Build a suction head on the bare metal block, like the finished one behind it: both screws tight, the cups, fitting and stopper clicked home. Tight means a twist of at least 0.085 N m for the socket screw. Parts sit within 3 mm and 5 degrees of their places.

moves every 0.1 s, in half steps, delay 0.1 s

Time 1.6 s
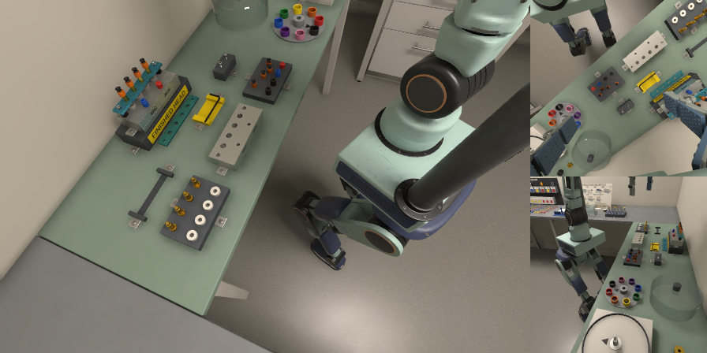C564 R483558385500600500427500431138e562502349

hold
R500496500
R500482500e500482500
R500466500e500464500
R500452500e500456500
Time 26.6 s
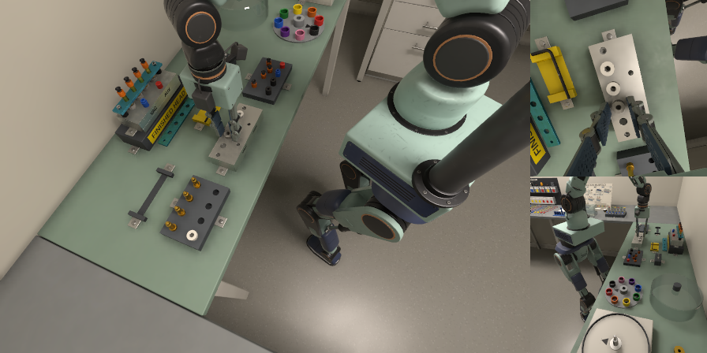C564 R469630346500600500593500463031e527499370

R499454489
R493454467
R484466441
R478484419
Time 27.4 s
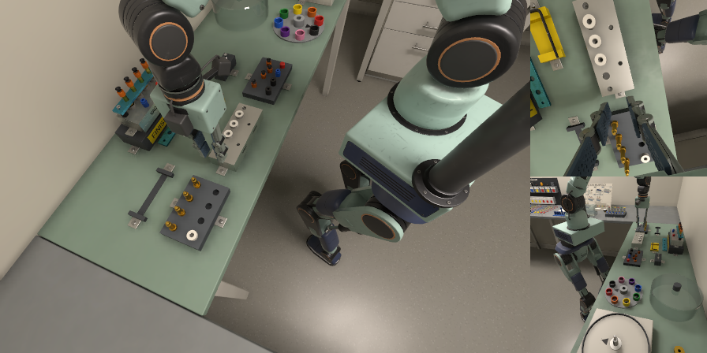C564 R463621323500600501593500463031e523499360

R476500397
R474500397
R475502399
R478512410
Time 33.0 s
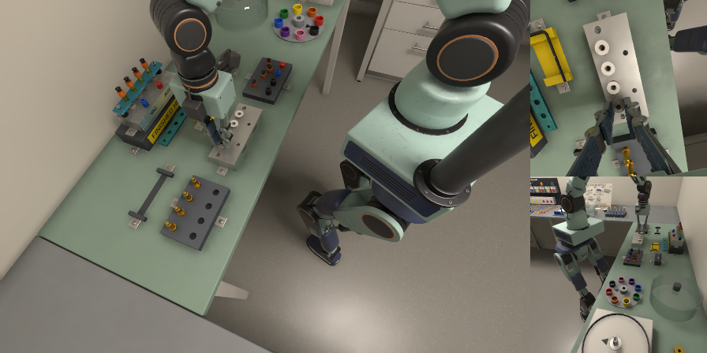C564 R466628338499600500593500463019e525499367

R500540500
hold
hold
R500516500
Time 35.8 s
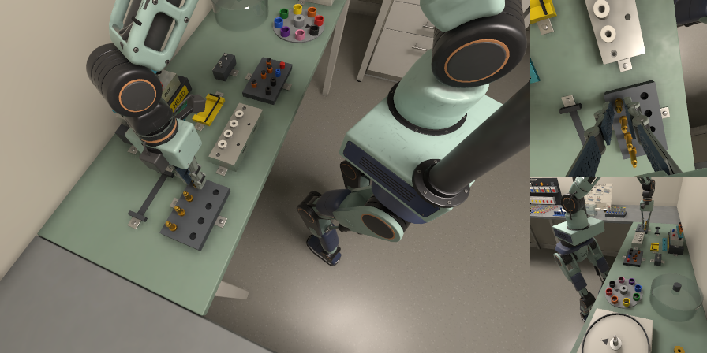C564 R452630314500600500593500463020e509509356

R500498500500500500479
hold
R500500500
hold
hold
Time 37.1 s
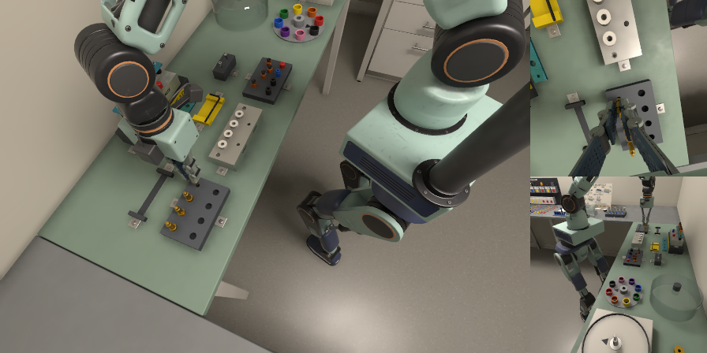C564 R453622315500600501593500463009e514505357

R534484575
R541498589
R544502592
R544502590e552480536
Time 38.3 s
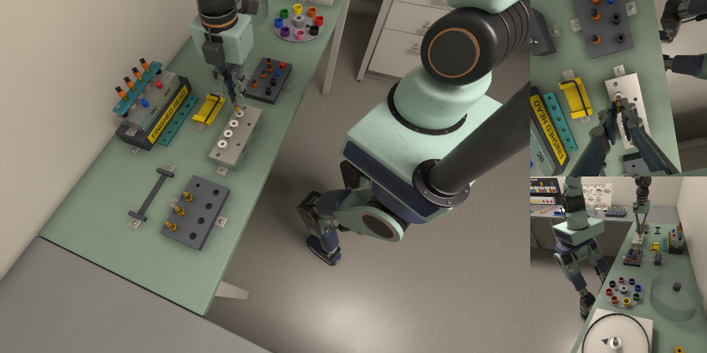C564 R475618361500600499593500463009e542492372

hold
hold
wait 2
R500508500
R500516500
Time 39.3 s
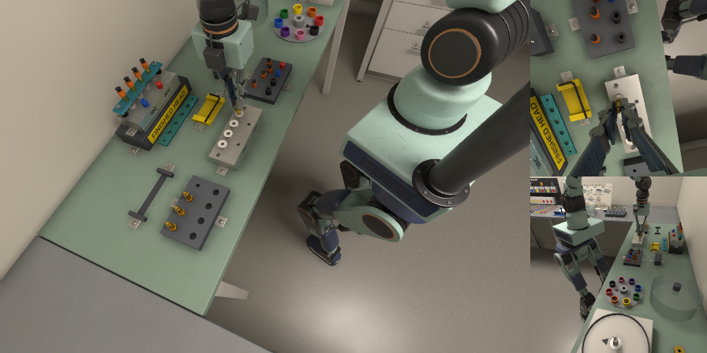C564 R475621361500600500593500463009e540493373

R500500500
hold
R500502500
R500510500
R500518500500500500511
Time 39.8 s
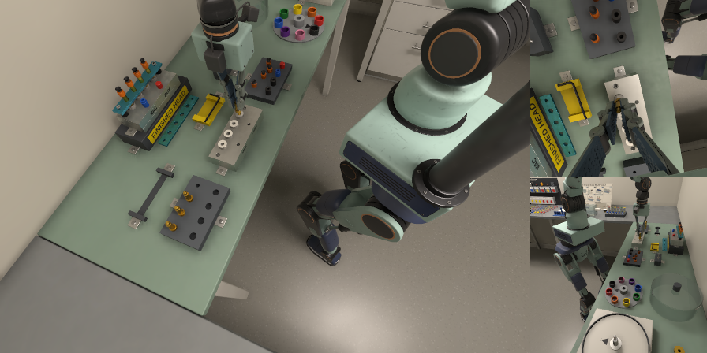C564 R475622361500600500593500463009e540494373

R500514500
hold
hold
R500496500
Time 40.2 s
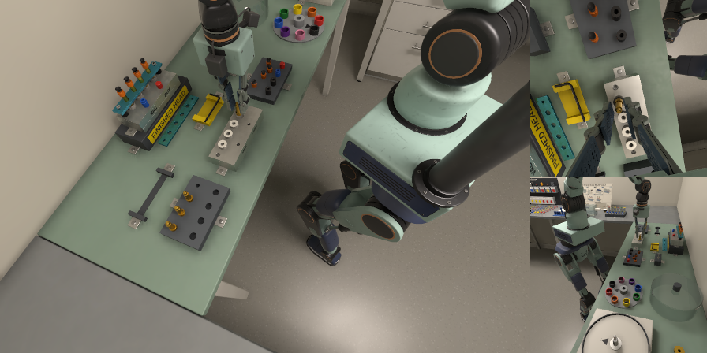C564 R475624361500600500593500463020e538495374

R500480500
R499462498
R494456486
R485464466
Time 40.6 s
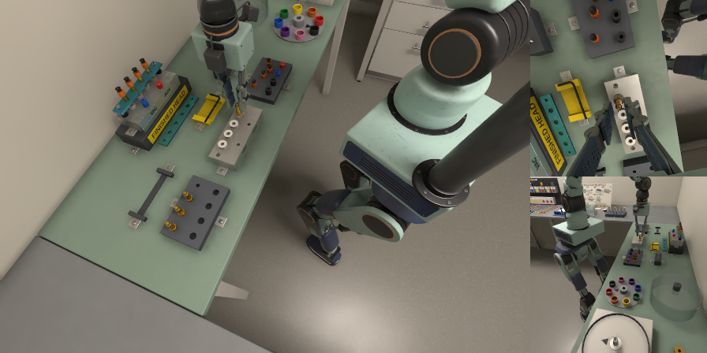C564 R475620361500600500593500463020e541493373

R472480440
R460494415
R457500406
R455500405
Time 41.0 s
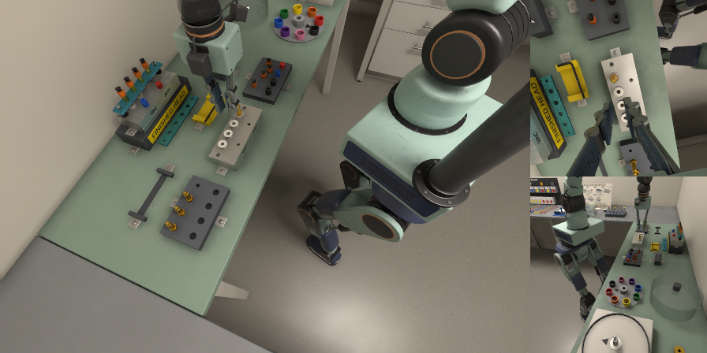C564 R469615349500600500593500463020e537493369

R457500406
R455500405
R457500406
R457500406
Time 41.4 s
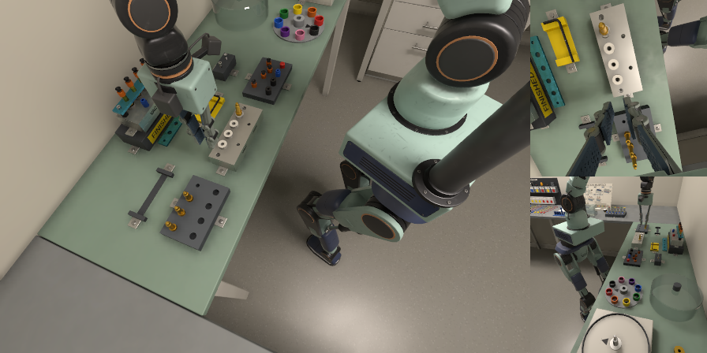C564 R459615328501600501593500463020e525498362

R459506411e449534468
R464514423498502501500
R474526447
R487536473
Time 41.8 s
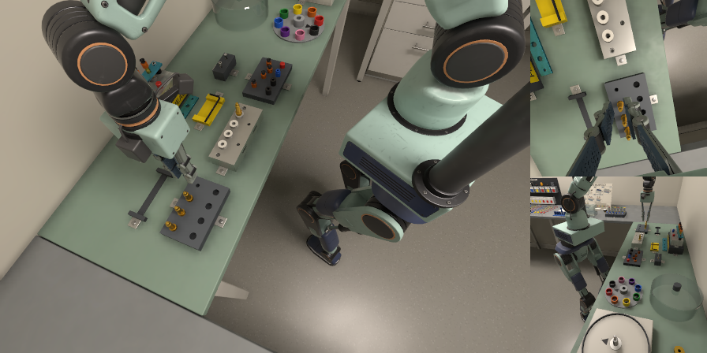C564 R451616309501600500593499463020e513505355

R495526490
hold
hold
hold
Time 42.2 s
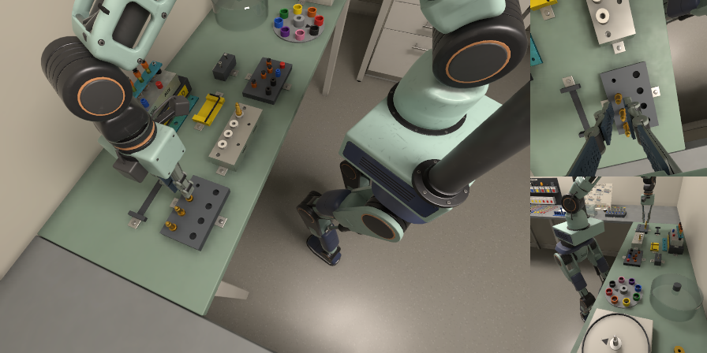C564 R449621305500600500593500462020e509509353

R500520500
R500538500
R500542500
R498532499
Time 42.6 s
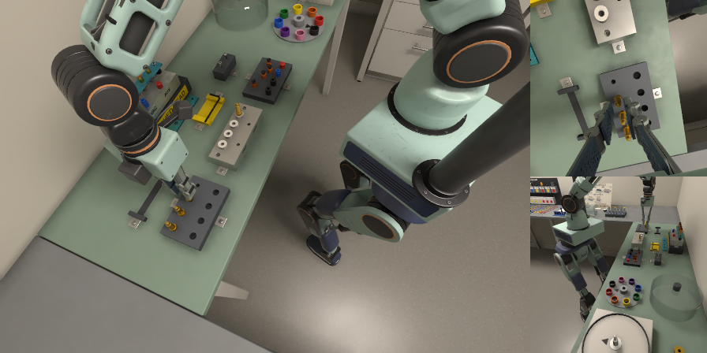C564 R449625305500600500593500462020e508510352

R500518500
hold
hold
R500498500500500500480
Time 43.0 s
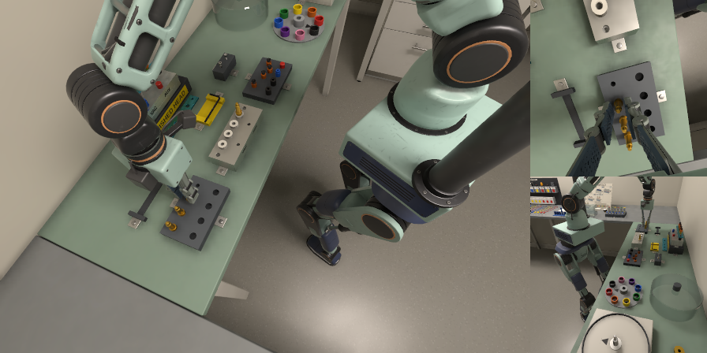C564 R449630305500600500593500462020e506512352

hold
R500500500
hold
hold
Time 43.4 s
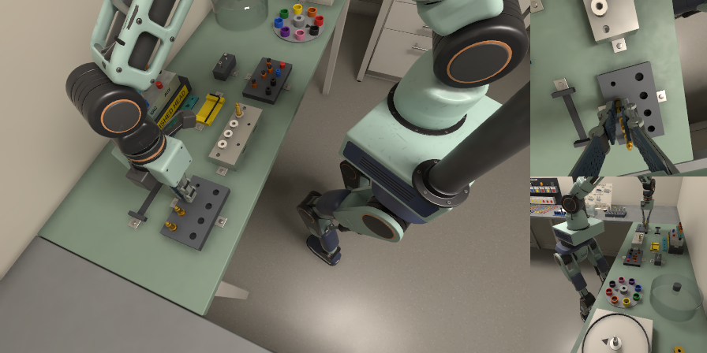C564 R449630305500600500593500462010e506512352

hold
hold
hold
R500480500
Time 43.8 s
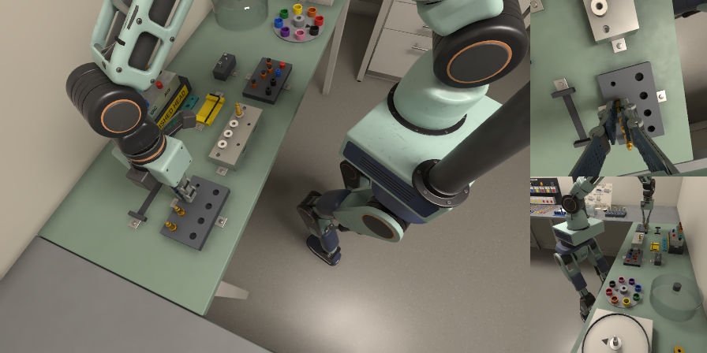C564 R449630305500600500593500462009e506512352

R501458502
R507442512
R513444527
R526464553
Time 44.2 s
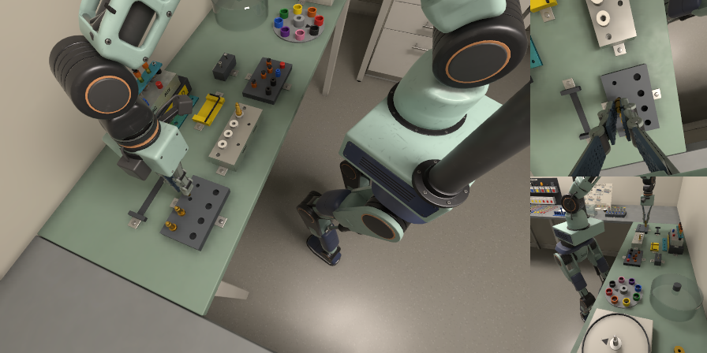C564 R450621307500600500593500462009e510508353

R536484575
R543496588
R544500592
R544502592
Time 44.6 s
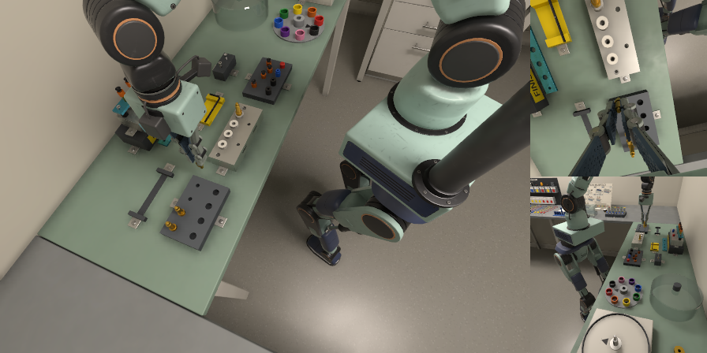C564 R458617323500600499593500462009e520500360

R544502592e550478535
R544502592e551480534
R544502592e550482527
R537500573502500499500e541486518
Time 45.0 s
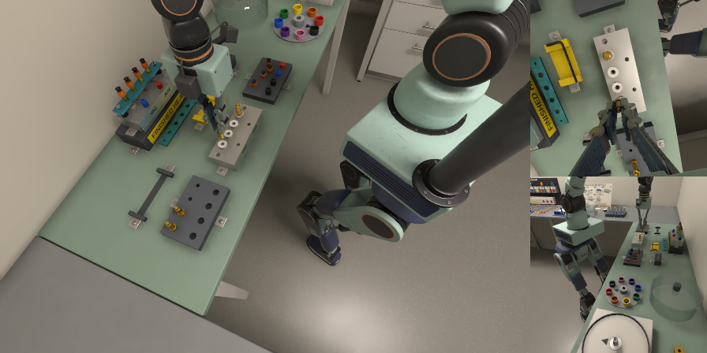C564 R467617343500600499593500462009e532495368

R526500553
R512500529
hold
hold
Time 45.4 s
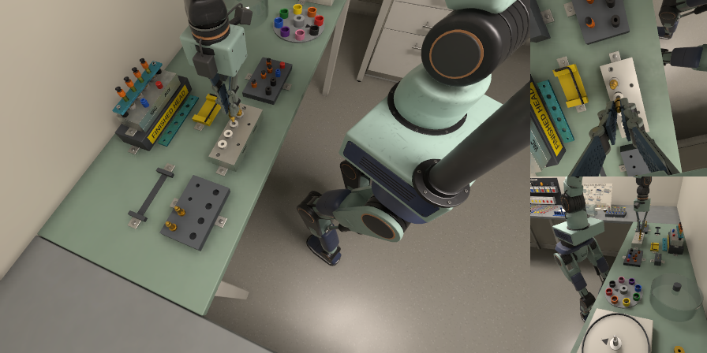C564 R472617353500600500593500462009e539493371

hold
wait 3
R500508500
R500516500
R500518500
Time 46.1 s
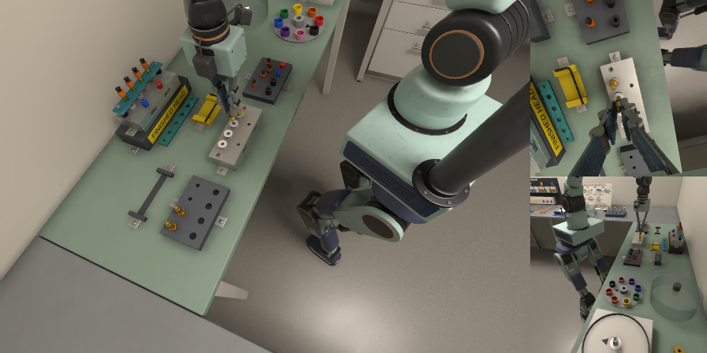C564 R472618353500600500593500462009e538493371

R500514500
R500508500
R500504500
hold
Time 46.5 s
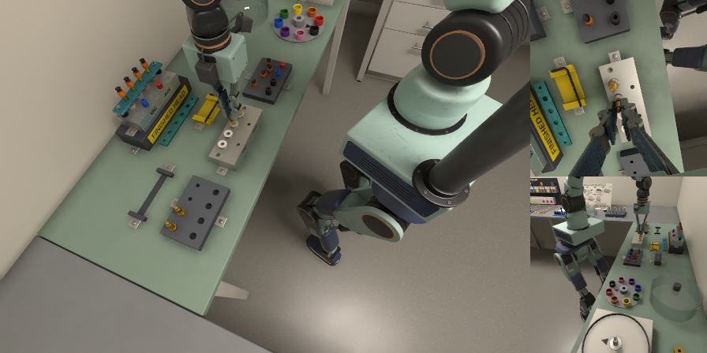C564 R472621353500600500593500462009e536494372

hold
R500510500
R500518500500500500511
R500514500
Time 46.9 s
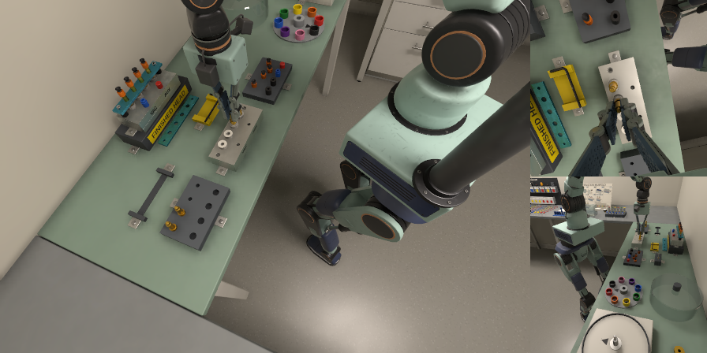C564 R472623353500600500593500462009e536495372

R500504500
hold
R500496500
R500480500
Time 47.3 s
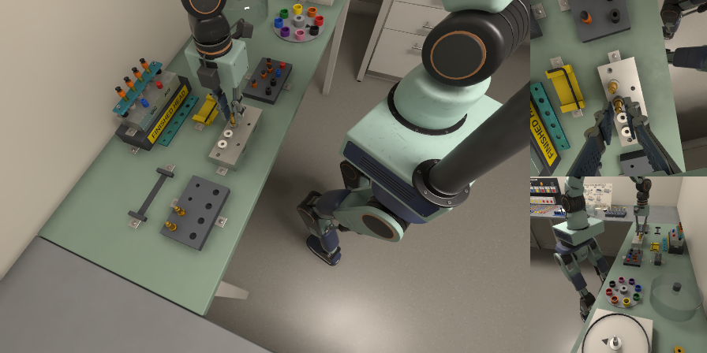C564 R472624353500600500593500462020e535496372

R499460498
R492456485
R483466466
R470482437
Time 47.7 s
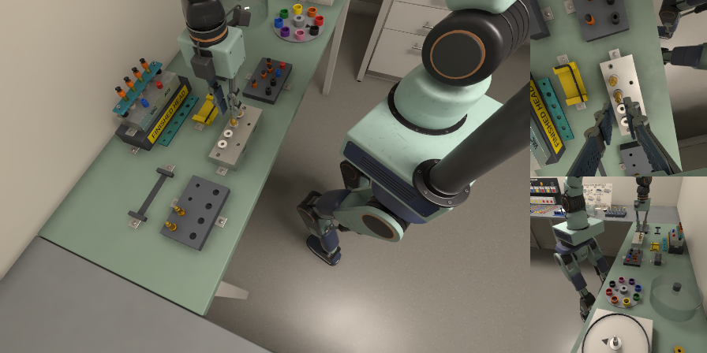C564 R471616351500600500593500462020e538493370

R460492415
R455498404
R455500404
R457500406
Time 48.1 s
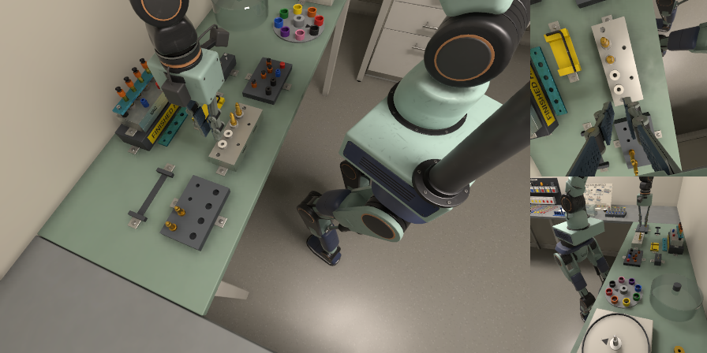C564 R462615333501600501593500462020e530496365

R457500406
R457500406498500501500
R457502406
R458506409
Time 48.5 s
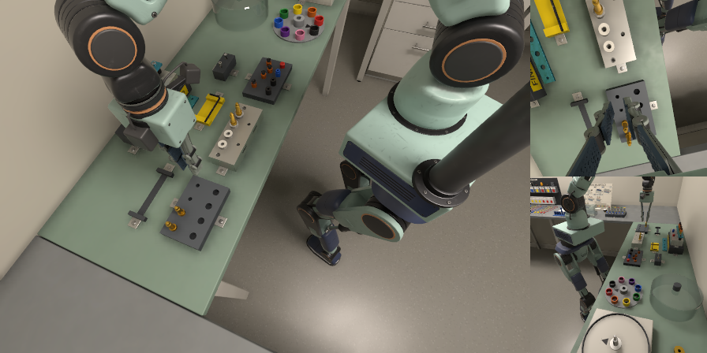C564 R453615312501600500593499462020e517502357

R463514420
R475526445
R486536471
R494526492
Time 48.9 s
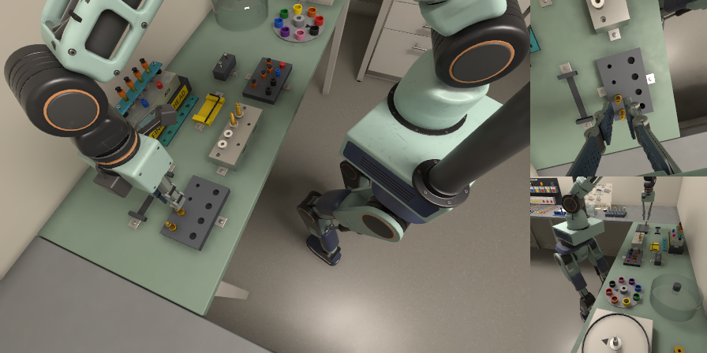C564 R446619297501600500593499462020e507510348

hold
R502500501
hold
R500502500
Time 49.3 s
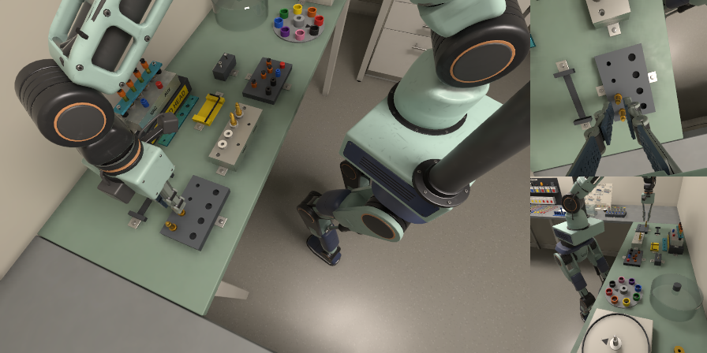C564 R446621297500600500593500462020e506511347

R499518502
R499536502
R500540500e484520504
R500532500
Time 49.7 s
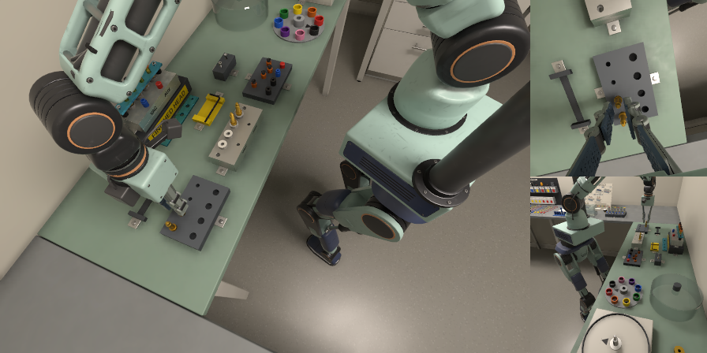C564 R446626297500600500593500462020e504513347

R500518500
hold
hold
R500500500500500500480
hold
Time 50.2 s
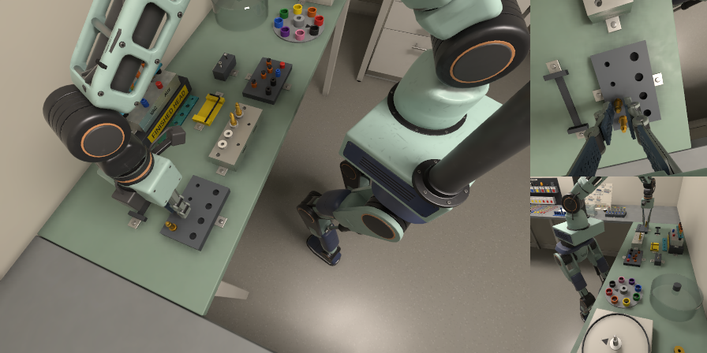C564 R446630297500600500593500462020e502515348

hold
hold
hold
hold
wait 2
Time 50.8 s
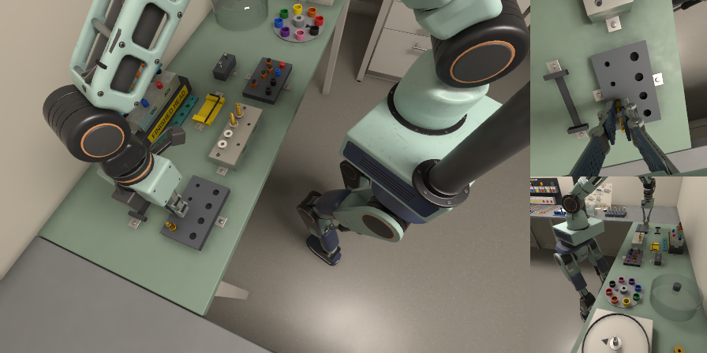C564 R446630297500600500593500462010e502515347

hold
hold
R500478500
R501456502
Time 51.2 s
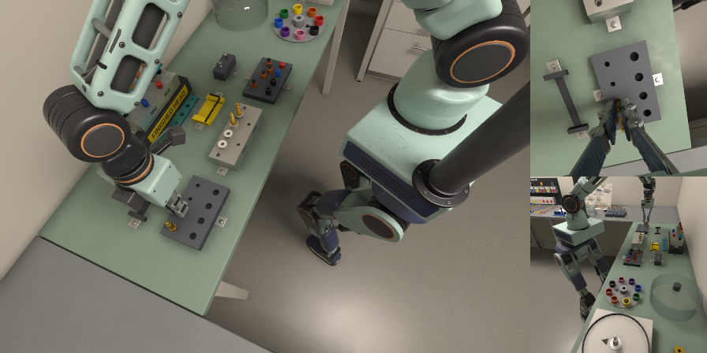C564 R446630297500600500593500462009e502515347

R506444514
R514446529
R526464553
R536484577
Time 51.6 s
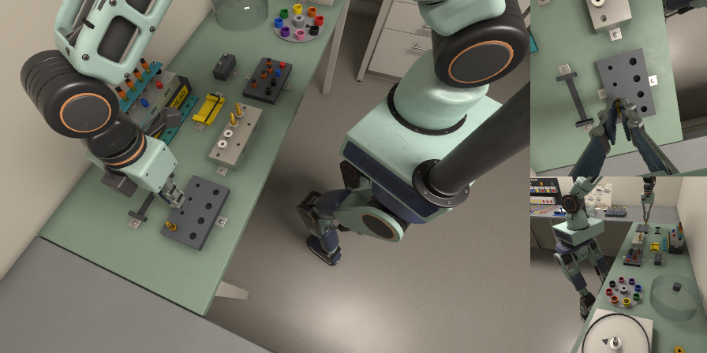C564 R447619300500600500593500462009e508509350

R543496590
R544500592
R546502593
R546502593
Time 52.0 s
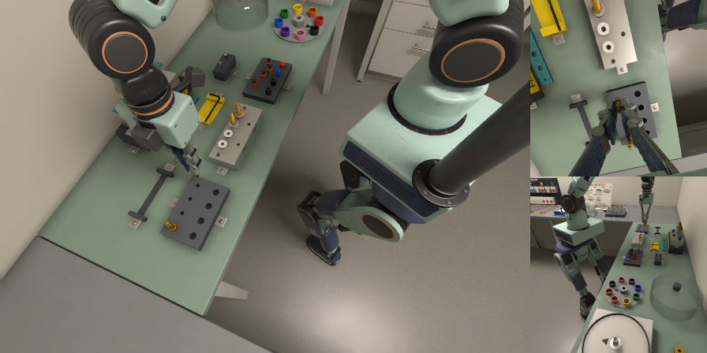C564 R456617318500600499593500462009e519501359

R546500593
R542500591
R534502575502500499500
R525502555
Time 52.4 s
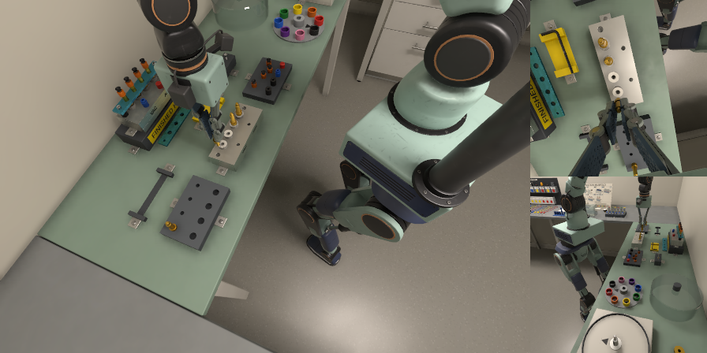C564 R465617338500600499593500462009e531495367

R514500529
hold
hold
hold
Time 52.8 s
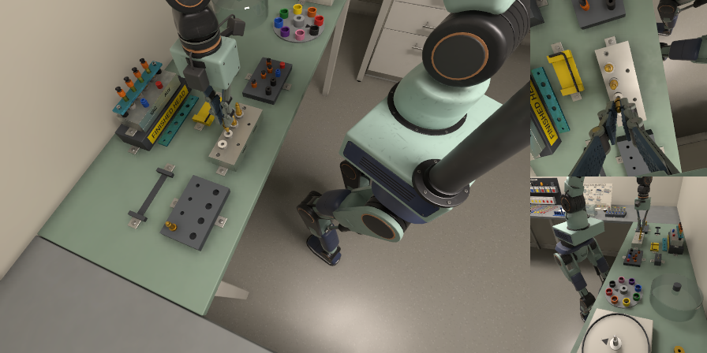C564 R469617346500600500593500462009e535494368

hold
hold
hold
R500508500e497504510
R499514502
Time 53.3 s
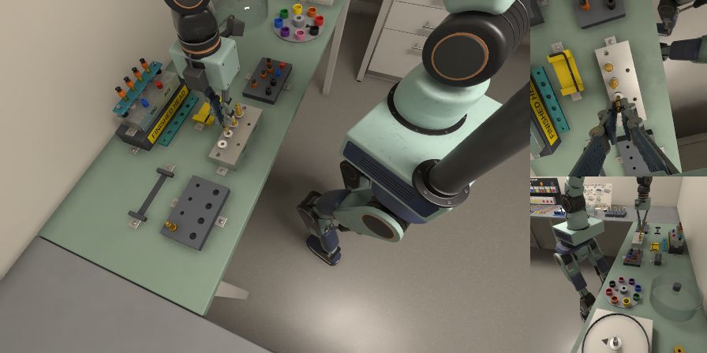C564 R469618345500600500593500462009e535494368

R499518502
R500516500
R501510498
hold
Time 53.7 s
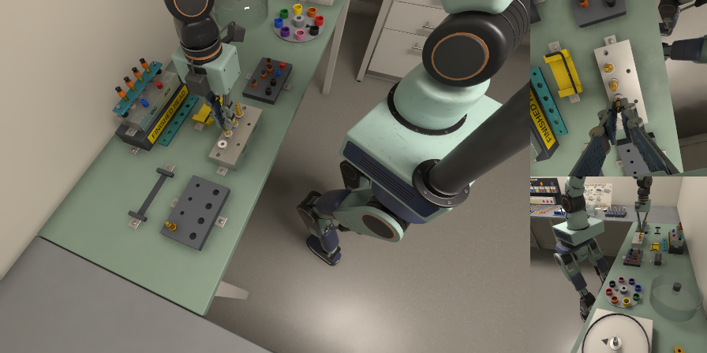C564 R469621346500600500593500462009e533496370

hold
hold
R500510500
R500518500500500500511
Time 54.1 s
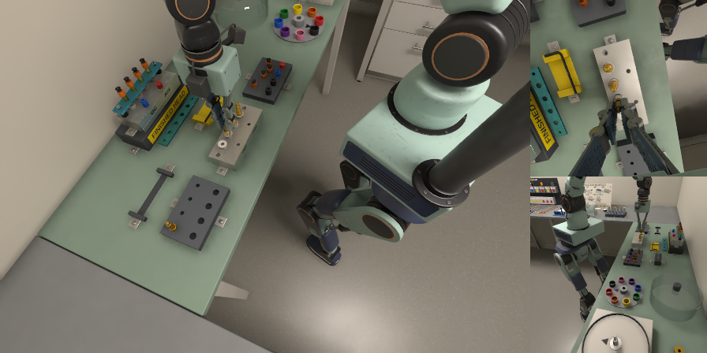C564 R469622346500600500593500462009e533496370

R500516500
hold
hold
R500494500
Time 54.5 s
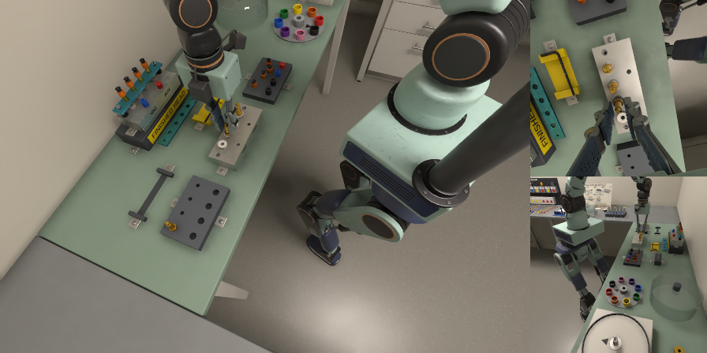C564 R469624346500600500593500462020e531497370

R500478500
R499460498
R492458483
R483466464
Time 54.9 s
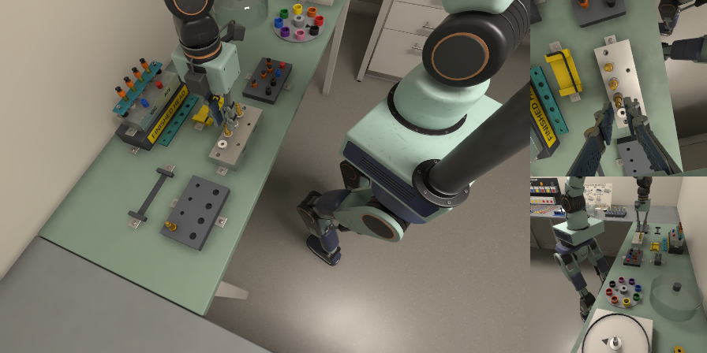C564 R469618345500600500593500462020e534495369

R470482437
R460494415
R455500404
R455500404
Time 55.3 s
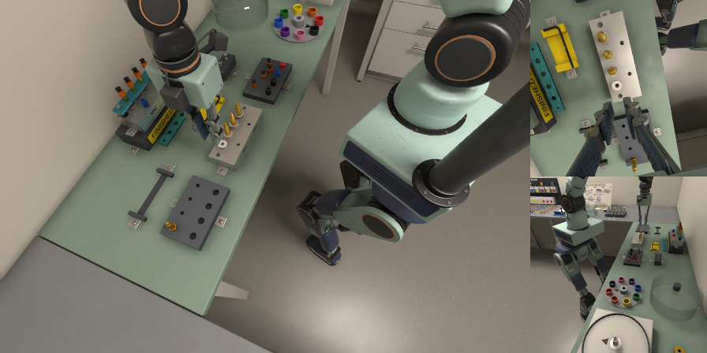C564 R462615330500600500593500462020e529496365

R455498404
R455500405
R455500405498500501500
R457500406
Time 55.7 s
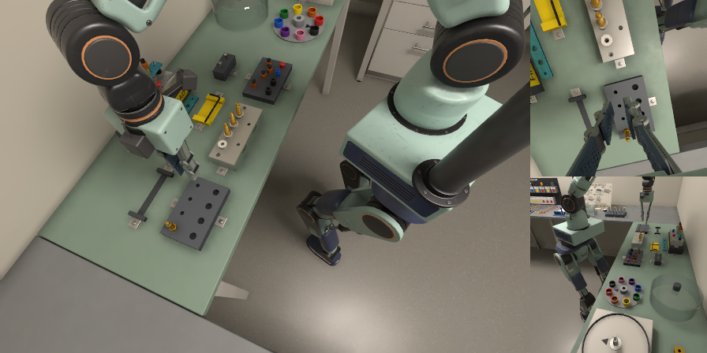C564 R452615309501600501593499462020e516503356

R458504409
R462512418
R475528445
R488538471
